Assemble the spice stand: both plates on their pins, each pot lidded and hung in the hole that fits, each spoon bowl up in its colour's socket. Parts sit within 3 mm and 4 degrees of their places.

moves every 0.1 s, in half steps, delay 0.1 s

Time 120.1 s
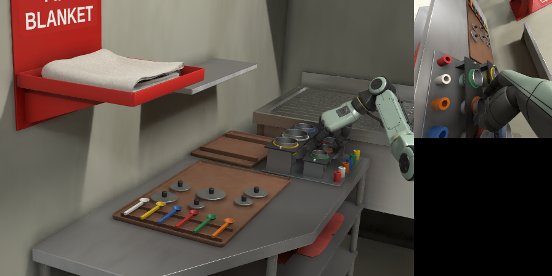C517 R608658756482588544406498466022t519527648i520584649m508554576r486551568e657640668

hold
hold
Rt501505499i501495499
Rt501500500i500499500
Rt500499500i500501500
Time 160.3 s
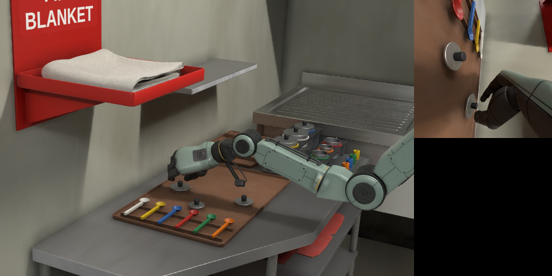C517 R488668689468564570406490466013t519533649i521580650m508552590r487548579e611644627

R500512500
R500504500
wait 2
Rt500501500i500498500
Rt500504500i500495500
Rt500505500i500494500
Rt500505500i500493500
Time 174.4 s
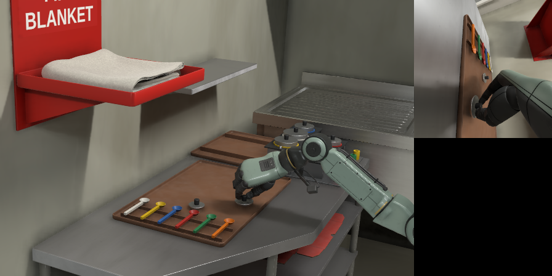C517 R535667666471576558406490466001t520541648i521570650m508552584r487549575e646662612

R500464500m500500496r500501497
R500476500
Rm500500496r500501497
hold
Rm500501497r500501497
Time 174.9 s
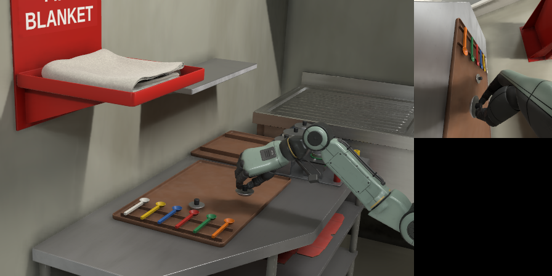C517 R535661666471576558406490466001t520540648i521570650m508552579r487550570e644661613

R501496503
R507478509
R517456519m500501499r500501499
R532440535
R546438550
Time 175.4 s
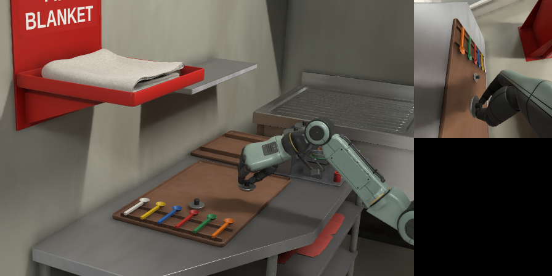C517 R538655669471576558407490466002t520541648i521570650m508553576r487551568e642660617

R556456562
R563476573500502500500
R568490577
R570498578
R570500578
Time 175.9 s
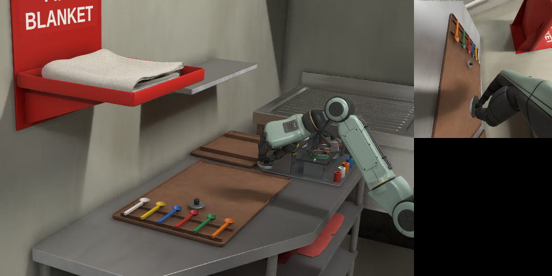C517 R555646688471576558406490466002t520541648i521570650m508554576r487552567e645659625

R568500577
R568500577
R568500577
R569500575
R569500575
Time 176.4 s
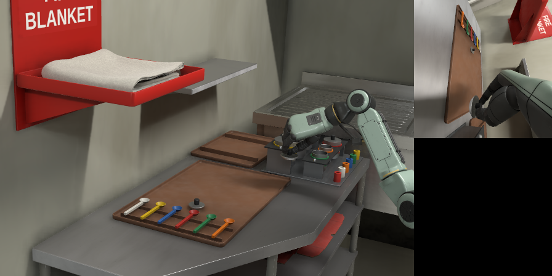C517 R574646710471576558406490466002t520541648i521570650m508554576r487552567e650658635

R569500575
R568500577503500499500
R566502576
R564506571
R551512554500502500500
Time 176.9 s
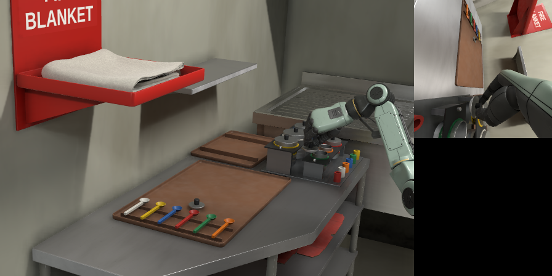C517 R593647731470576558407490466002t520541648i521570650m508554576r487552567e656653647

R533516537
R517510519
hold
hold
hold
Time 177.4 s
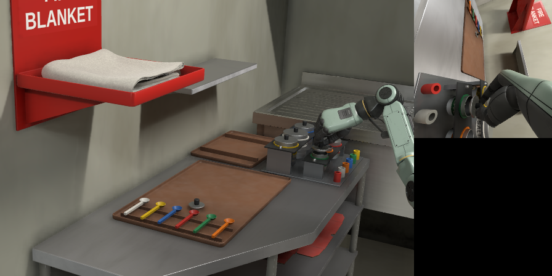C517 R599649738471576559406490466002t520541648i521570650m508554576r487552567e658653649

R500506500
R499512502
R498514499
R498512499
R500512500
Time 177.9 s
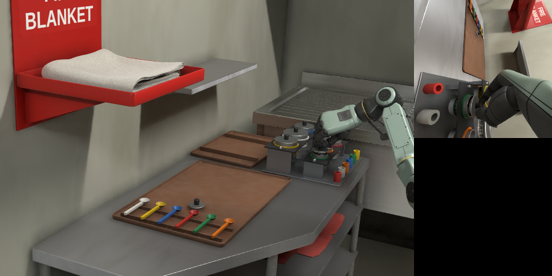C517 R599652738471576559406490466002t520541648i521570650m508554576r487552567e658653647

R500512500
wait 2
Rt502507498i501493498
Rt500502499i500498499
Rt500499500i500501500
hold
Rt500499500i500501500
Ri500501500
Rt501498500i500502500
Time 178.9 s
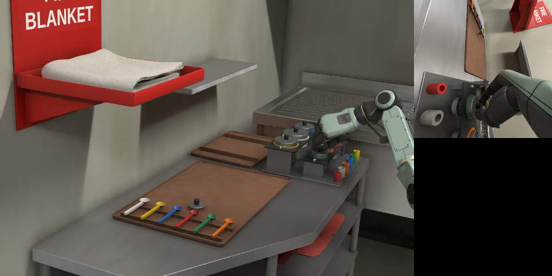C517 R599653739471576559406490466006t519538648i521573650m508554576r487552567e658654647

Rt501498500
Rt501497500
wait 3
R500476500t501497501i499502500
R494456494t502494501i499505500m500500502r500498505
R467464473t500497500m500499509r500497507
R439486451t500499500m500499506r500498509
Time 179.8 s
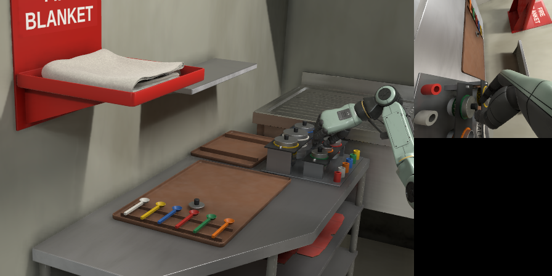C517 R598648737471575559406490467013t520533649i521576650m508554577r487550570e656653648

R427500438i500502500m500497507r500499507
R423508435m500498505r500500505
R423512435
R423514435
R423512437m499501502r500500501
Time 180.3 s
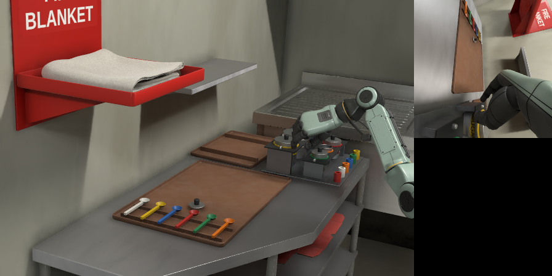C517 R577649720471576559406490467013t520533649i521580650m509550587r487549579e650657637

R423512435
R425512435
R425512435m500501501
R423512435m500501501
R423512435
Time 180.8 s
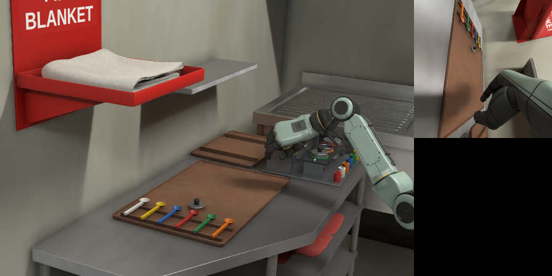C517 R555652702472576559406490467013t520533649i521580650m508551589r487549580e644658628

R423512435m500501501
R423512435
R423512435
R423512437
R425512437498498499500
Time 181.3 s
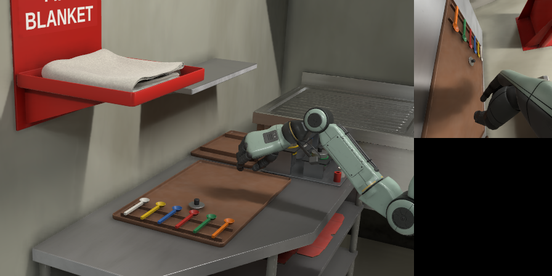C517 R534656683472576559406491467014t520533649i521580650m508552590r487549580e636658622

R425512435
R423512435
R423512435
R425514437
R428516440
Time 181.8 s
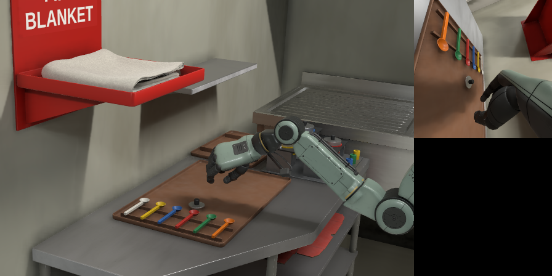C517 R512660665472576558406491467014t520533649i521580650m508552590r487549580e625654617

R445520453
R465518468
R482510485
hold
hold
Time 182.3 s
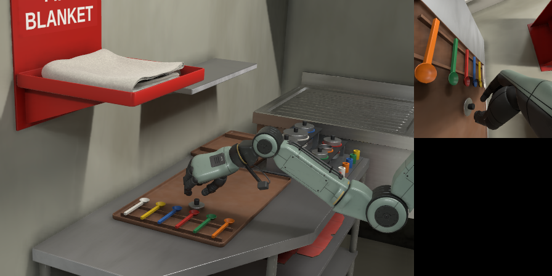C517 R501664656472576558406491466014t520533649i521580650m508552590r487549580e621653615

hold
R501516503
R501530503
R501528503
R499518502
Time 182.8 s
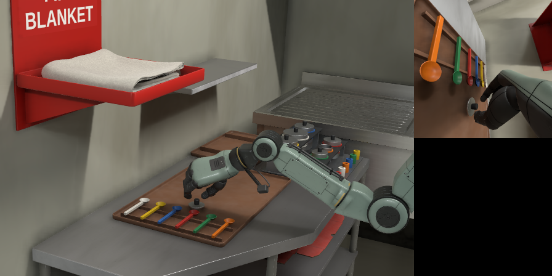C517 R501668656471576558406491466014t520533649i521580650m508552590r487549580e622653614

R500512500
hold
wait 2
Rt500503500i500497500
Rt500505500i500496500
Ri500495500
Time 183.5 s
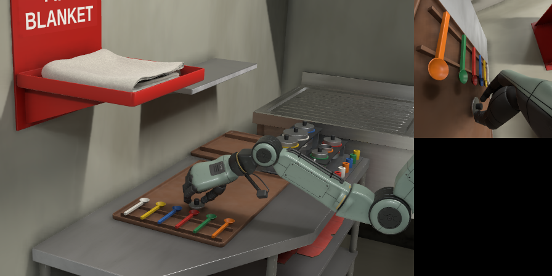C517 R501670656471576558406491466010t520535649i521578650m508552590r487549580e623654614

Rt499504500i500495500
Rt499504500i500495500
Rt500504500i501495500
Rt501500500i500499500
Rt501504499i501496499m500500499r500500499
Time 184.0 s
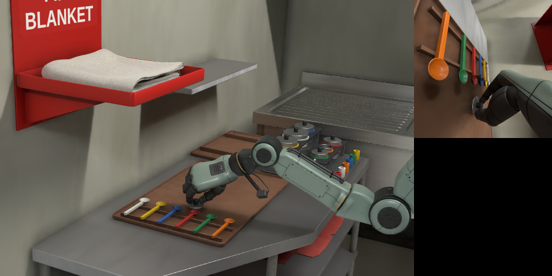C517 R501670656471576558406491466005t519539649i521573651m508553590r487549580e623654614

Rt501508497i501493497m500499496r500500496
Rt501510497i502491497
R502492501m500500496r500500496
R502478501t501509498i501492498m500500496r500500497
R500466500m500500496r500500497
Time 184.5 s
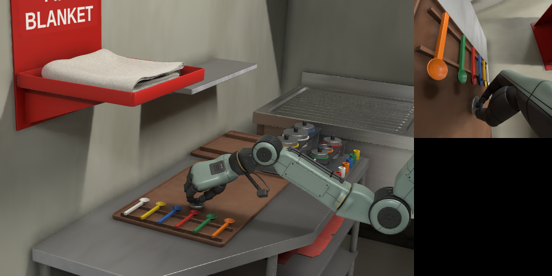C517 R501667656471576558406490466001t519541648i522570649m508552585r487549575e622653614

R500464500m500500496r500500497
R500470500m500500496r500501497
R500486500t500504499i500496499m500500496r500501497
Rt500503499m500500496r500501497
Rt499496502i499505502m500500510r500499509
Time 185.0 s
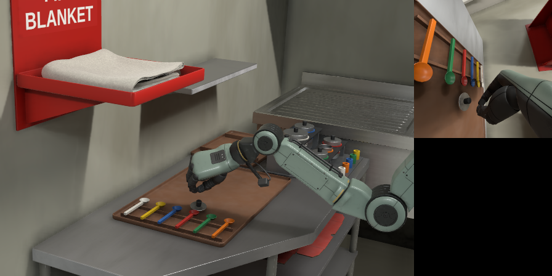C517 R501662656471576558406490466000t520548647i523563648m508552578r487550570e620652615

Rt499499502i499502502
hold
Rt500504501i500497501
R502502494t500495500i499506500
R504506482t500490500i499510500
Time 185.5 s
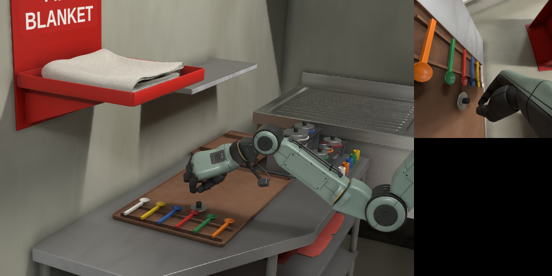C517 R501662656471576558406491466000t519547649i522566651m508552589r487549580e621653615

R506508477t500487499i498513499
R508508477t500490500i499509500
R506508483
R503504492
hold
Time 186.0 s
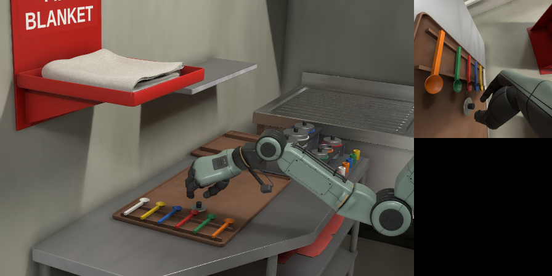C517 R503664651471576558406491466013t519533649i521579650m508552589r487549580e623654612

hold
hold
R500514500
R500526500
R500526500
R500520500
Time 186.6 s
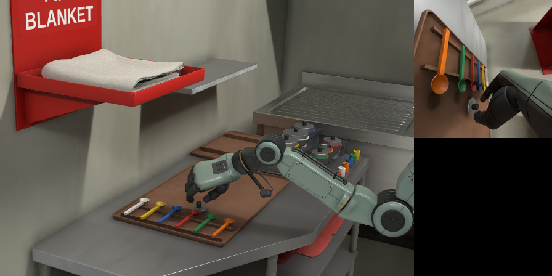C517 R503668651472576558406491466013t519533649i521579650m508552589r487549580e624655612

hold
R502504501
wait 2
Rt500503500i500498500
Rt500506500i500495500
Rt500506500
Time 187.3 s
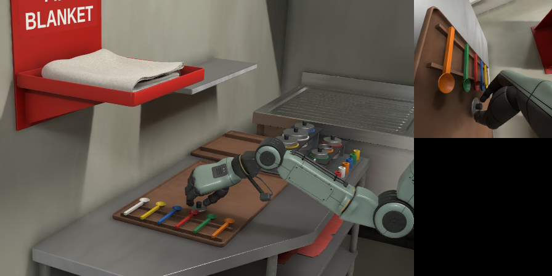C517 R503670651471576558406491466010t519535649i521577650m508552589r487549580e625655612

Rt500506500i500494500
Rt500505500i501494500
Rt500501500i501494500
Rt501502499i501497499
Rt501506498i501494498m500500498r500500498
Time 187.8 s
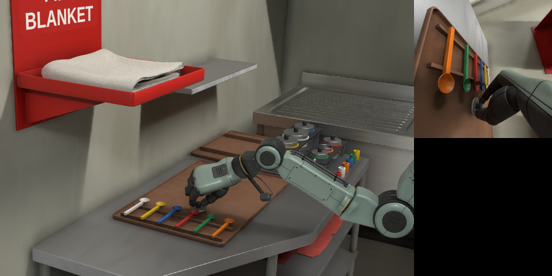C517 R503669651471576558406491466003t519539649i522571651m508552589r487549580e625655612

R500500500t501511497i501492497m500500496r500500496
Rt501512497i501491497
R500498500i501490497m500500496r500500496
R500486500m500500496r500500497
R500472500m500500496r500500497
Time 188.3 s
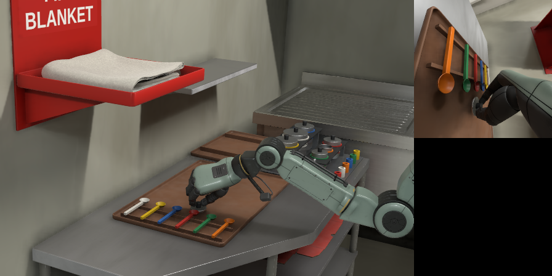C517 R503668651471576558406491466001t519541649i521571650m508553584r487549574e624655612

R500462500m500500496r500501497
R500462500
R500478500m500500496r500501497
hold
R500500500t501508498i501493498m500500497r500501497
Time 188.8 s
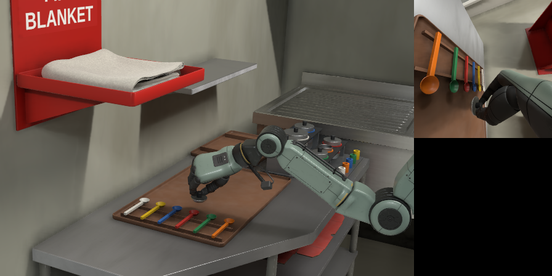C517 R503662651471576558406491466001t519542649i521570650m508553578r487550570e622654613

Rt502505499i501496499m500501499
R502496501m500501501r500501500
R508478507t501505499m500500502r500500502
R517456517m500500503
R530438530
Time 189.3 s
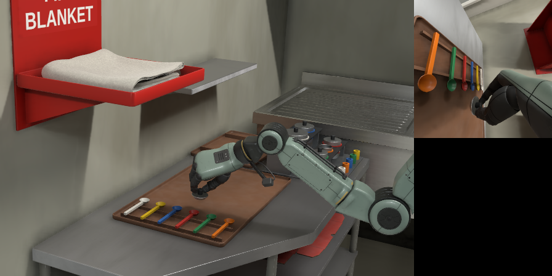C517 R505657653471576558406490466002t520541649i522571650m508553579r487551570e622653614

R542430543500502500500i500494498m500500501r500500501
R555442555t501507498i501493498
R564462565t501508498i501492498m500500498r500500499
R568482571500500500500t501509497m500500497r500501498
R572494572t501510497i501490497r500501497
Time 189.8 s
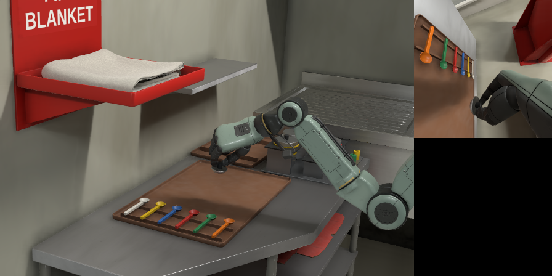C517 R520644668470576558406490466001t519541649i522570651m508553579r487551570e625654621

R574500573t501511497m500501498
R572500572
R572500572m500500499
R572498572i502490497m500500499r500500499
R572498572
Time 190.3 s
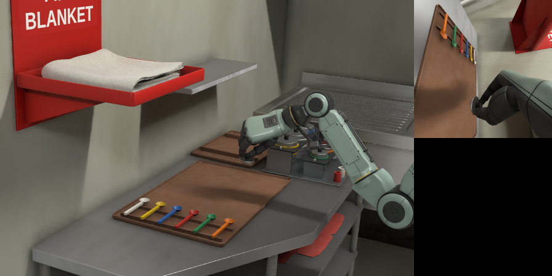C517 R540643688470576558407489466001t519542649i521570650m508554576r487552568e635656628

R572500572502502501500t501509497i501491497
R572498572t501510497i501490496
R572498572t501507498i501493498
R572498572t501505499i501496499m500499501r500500502
R570498572m500499503r500499503
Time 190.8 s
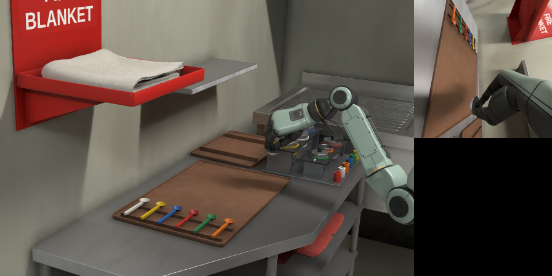C517 R561643709470575559407489466001t519542649i522571650m508554576r487552567e643656636

R572498572r500499503
R572498572500500500500t501505499m500500503r500499502
R573500570
R572498572
R570498572
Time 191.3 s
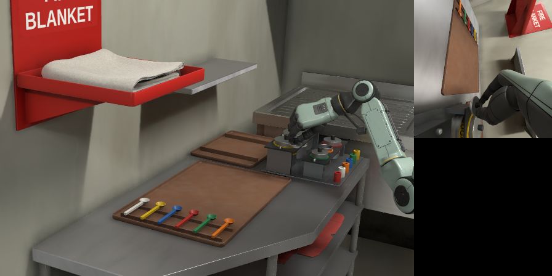C517 R581642729469575559407488466001t519541649i522571650m508553580r487550571e650653646

R570498572
R573500570
R573502570502502501500
R569512569
R563526563
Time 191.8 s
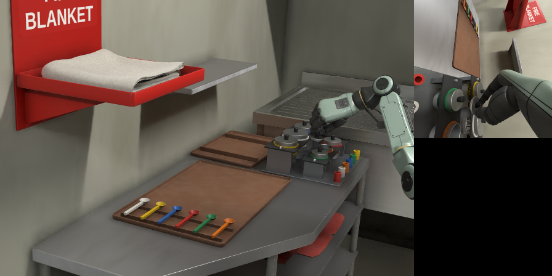C517 R601643749469575559407488466001t519541649i522571650m508553580r487550571e658647658

R547532546
R530530530
R514516514
hold
hold
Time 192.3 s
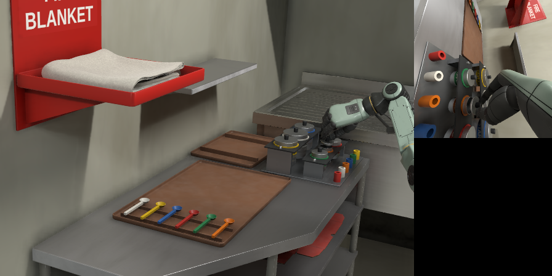C517 R608649756469574559407488466001t519541649i522571650m508553580r487550571e661646660

hold
R498506499499500497500
R498510499499500496500
R497512501
R498512499
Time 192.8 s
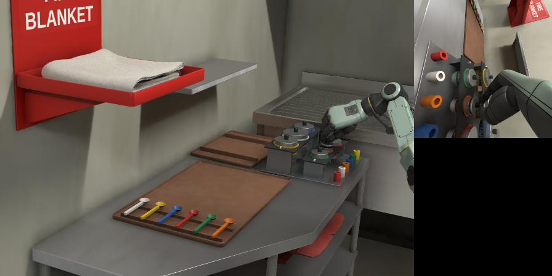C517 R608651756471575559406490467001t519541649i522571650m508553580r487550571e661646660

R500512500
R500512500
R500508500
hold
Rt502505498i500494498r500500501
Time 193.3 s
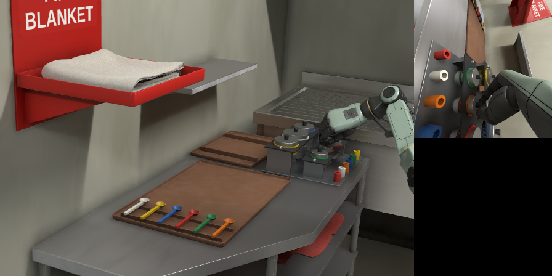C517 R608653756471575559406490467001t519542649i522571651m508553580r487550571e661647659

Rt503506498i501493498
Rt502505499i501494499r500500499
Rt501502500i501498500r500500499
Rt500500501i500501500
Rt500499500
Rt500499500i500501500
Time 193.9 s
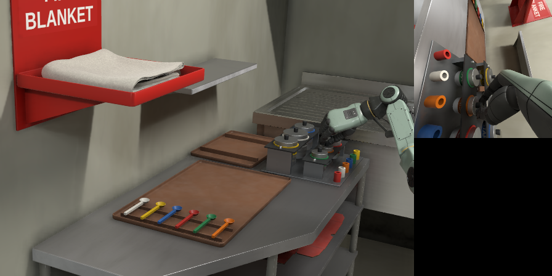C517 R608654756471575559406490467003t518541649i522572651m508553580r487550570e661647659

R500502500t501498500i500501500
Rt501496500i500503500
Rt501494500i499504500
Rr500500501
Rt500498500m500500502r500499503
hold
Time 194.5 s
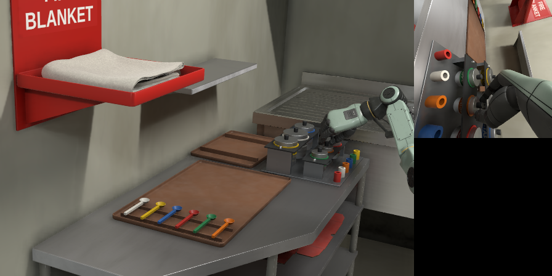C517 R608654756471575559406490467010t518535649i521576651m508553580r487550571e661647659

Rm500500502
Ri500500499m500499502
Rt501501500m500499504r500500503
hold
R500494500
R499474497
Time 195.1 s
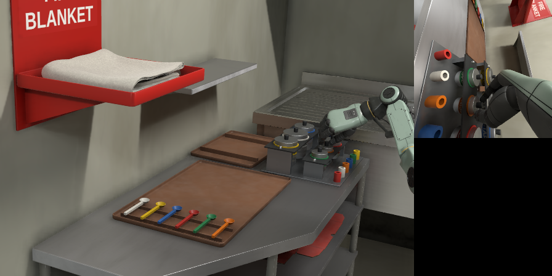C517 R608653756471575559406490467009t519536649i521577650m509552586r487549576e661647659

R492450493498500499500i500499500m499500502r500499502
R473436480494504500500m499500503r500499503
R454436462491506501500
R434466447487510502500m500500502
R422498438483512500500r500500501
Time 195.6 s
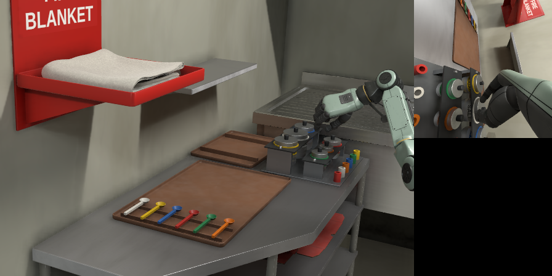C517 R598640748474579555405488472009t519536649i521576650m508552588r487548579e656645660

R419512435480514502500
R419514435480514502500
R419514435480512502500
R421514436480512502500
R419512435482514502500
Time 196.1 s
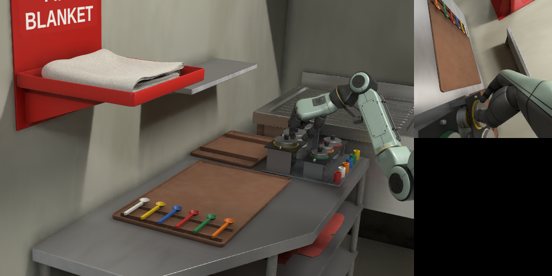C517 R576644729480588542402483488008t519536649i521576650m508552589r487548580e645649652

R419514435482514502500
R421514436480512502500
R421512436480512502500
R421512436482514502500
R421514436482514502500
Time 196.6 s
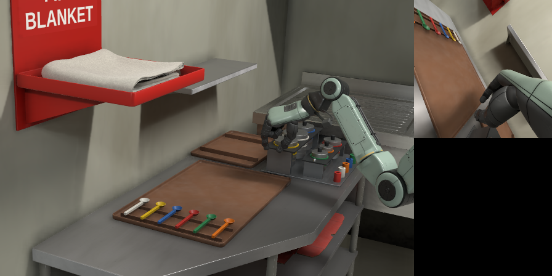C517 R554648711484595528402482505008t519536649i521576650m508552589r487548580e635650644

R419514435480512502500
R420514438482512502500
R421514436482514502500
R422516434480514502500
R421514436482514504500
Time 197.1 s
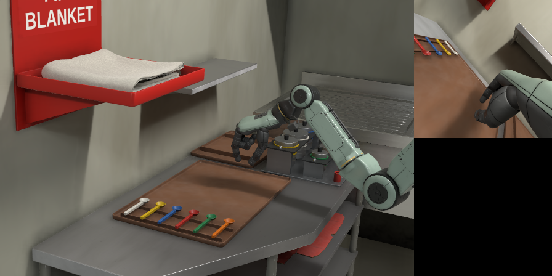C517 R531653692486598512404484521008t519536649i521576650m508552589r487548580e624648637

R421514436482514504500
R421514436482512502500
R423514437482512502500
R422514438482514502500
R421516436480514502500
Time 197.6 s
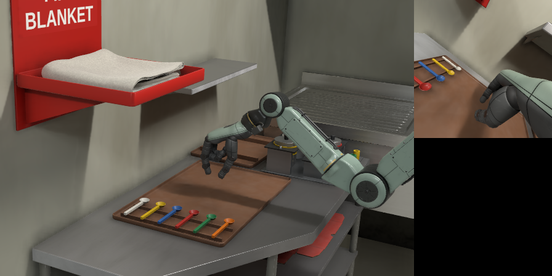C517 R509657673486599496408488537008t519536649i521576650m508552589r487548580e613644632

R421514436482514504500
R423514437482514504500
R423514437482514502500
R421514436482514502500
R422518438482514502500
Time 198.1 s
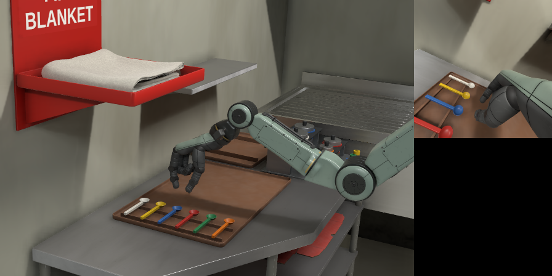C517 R486661654483596480414495550008t519536649i521576650m508552589r487548580e601636626

R427520442484512503500
R443520452489508502500
R463518468495504502500
R481510487499502504500
hold
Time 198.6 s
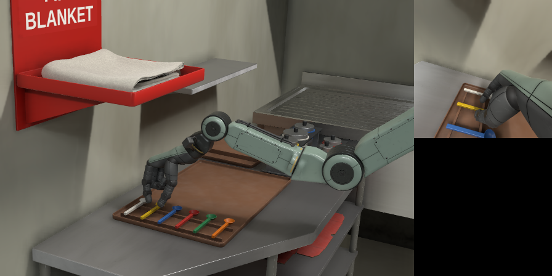C517 R472666643481594472417500556008t519536649i521576650m508552589r487548580e593629622

hold
R502500501
R500502500500500500500
R500514500
R499524502
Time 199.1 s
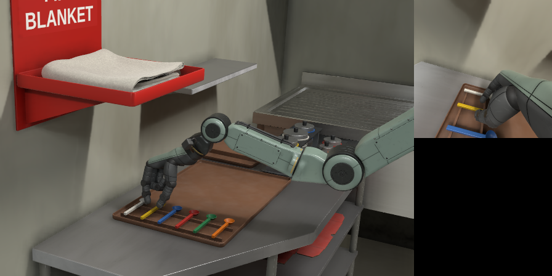C517 R472667643480594472417499556008t519536649i521576650m508552589r487548580e593629622

R502526501
R502520501
R502512501
hold
R500500500
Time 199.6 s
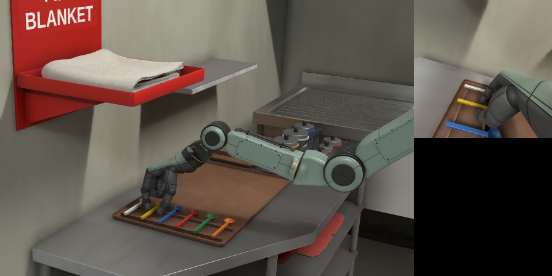C517 R472672643480594472417499556008t519536649i521576650m508552589r487548580e594630622

hold
Rt500502500i500499500
Rt500505500i500496500
Rt500505500
Rt500505500i500496500
Rt500505500i500495500
Rt500505500
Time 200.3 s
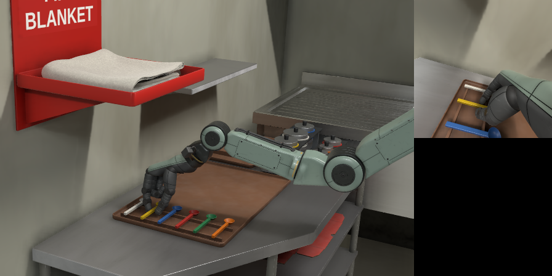C517 R472672643480594472417499556001t519542649i521572650m508552589r487548580e593630622

Rt500505500i501495500
Rt500501500i500498500
Rt501504498i501496498r500500499
Rt501508497i501492497m500500496r500500496
hold
